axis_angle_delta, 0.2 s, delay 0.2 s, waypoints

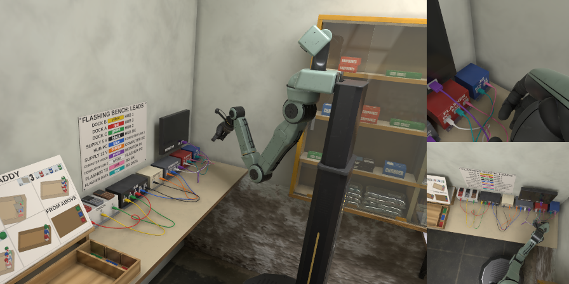R 603 -162 235, 42 31 -86, 39 -91 -14, 16, tips 22 32 129, 23 81 131, 8 53 90, -14 48 80. Base. Camera -286 1391 817, 47 -83 -31, -85 -51 7

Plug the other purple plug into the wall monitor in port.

position: -5.7 1.2 0.1; rotation: -0.83 -0.09 0.54 9.6; gripper: 1.5; thumb: 0.0 0.1 0.0; index: -0.1 -0.1 0.0; middle: -0.1 0.0 0.0; ring: 0.0 0.0 0.0
base: 0.0 0.0 0.1
